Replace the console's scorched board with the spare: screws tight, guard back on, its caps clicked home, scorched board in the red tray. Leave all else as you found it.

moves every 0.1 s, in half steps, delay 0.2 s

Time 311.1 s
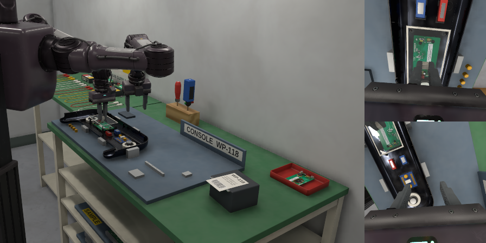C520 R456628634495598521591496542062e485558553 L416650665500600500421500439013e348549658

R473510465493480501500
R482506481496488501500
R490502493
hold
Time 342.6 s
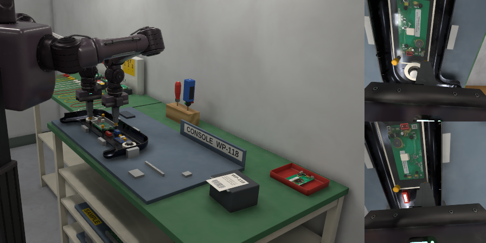C520 R433651657501600501579499561000e475551605 L400651672501600500421501439000e333550667

L497532500499500501500
hold
R499528499
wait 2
R499514499 L497516500
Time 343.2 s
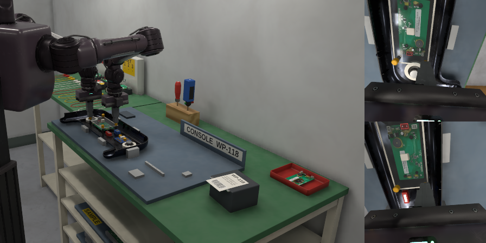C520 R433651657501600501579499561000e474552605 L400651672501600501421501439000e333551666

R496498496 L500502500
R482486487 L512488510
R464478473 L530480524
R448480458 L545482531
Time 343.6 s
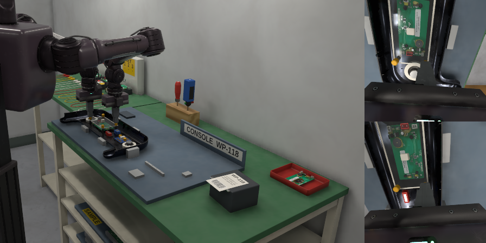C520 R432650657500600500579500561000e475552605 L400651673500600499421499439000e333550666

R441492451e492494512 L551492537
R455506463 L540506528
R474516481 L521516516
R488524492 L507522507
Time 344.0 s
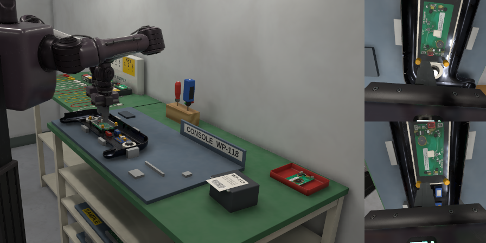C520 R422648648500600500579500561000e474550605 L411648681500600499421500439000e342551662

R493524498 L500522503
R496522498 L499524499
R497528500 L499530499
R497530500 L500532500
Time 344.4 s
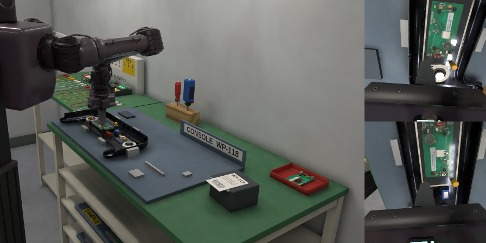C520 R420651647501600501579499561000e473552607 L413651682500600500421500439000e347554659

hold
hold
R497514500497500503540 L499514499499502501540
R499496499497500503540 L497496500500502500540
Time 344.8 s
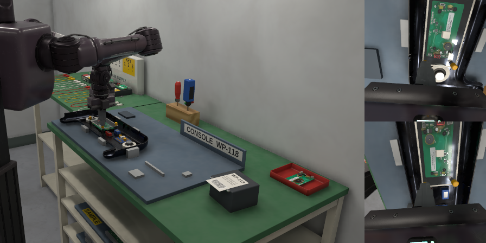C520 R420651647501600501579498561000e473552608 L413651682500600501421501439000e348555658

R500466497500500503540 L494464500499500499540
R507434490504500502540 L483432502496498496540e470454514
R528430471507500505540 L453424502489500491540e429446533
R553442457510500507539 L425432510482500484540
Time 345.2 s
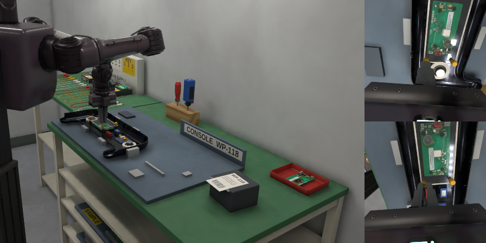C520 R421646647500600500579500561013e474551606 L413646684500600499421500439000e346552659

R571454453511500509500 L410444518477500481539
R577464453511500509500 L409454522475500482500
R567472460510500507500 L421462521478500485500
R551476467508500506500 L439468516482500487500
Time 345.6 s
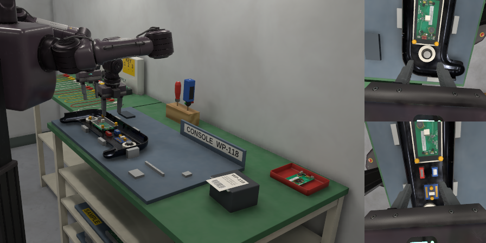C520 R434634638494599508579500561060e484549583 L396632687512598485421501439057e324543668

R533484477506500503500 L456478508486500491500
R517490487 L472488505493500495500
R507496493500500500500 L487496501
hold
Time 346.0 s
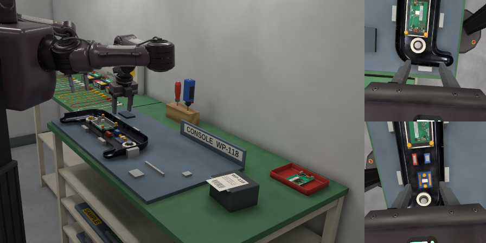C520 R444629632490599514579500561060e486555559 L385626690521594474421500439060e307542671

hold
hold
L496498498499500499500
hold
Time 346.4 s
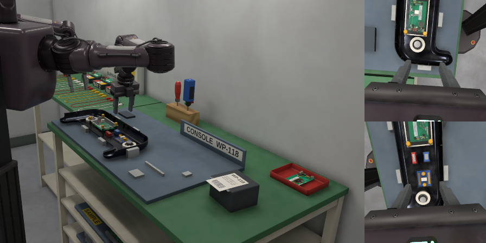C520 R445629632489599514579500561060e486556558 L384626690521594473421500439060e305542671

L496500498500500500500
hold
hold
hold
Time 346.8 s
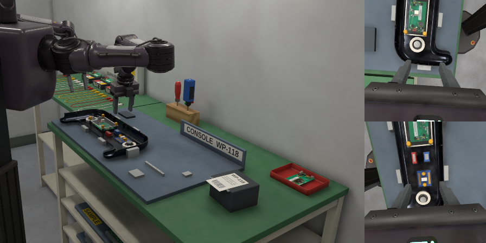C520 R445629632490599514579500561060e486556558 L384625690521594473421500439060e305542671

hold
hold
hold
hold
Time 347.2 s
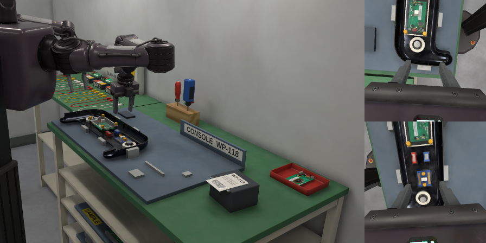C520 R445629632490599514579500561060e486556558 L384625690521594473421500439060e305542671

hold
hold
hold
hold
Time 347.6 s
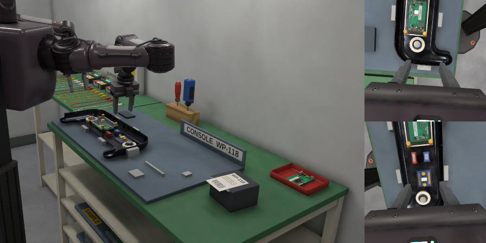C520 R445629632490599514579500561060e486556558 L384625690521594473421500439060e305542671

done
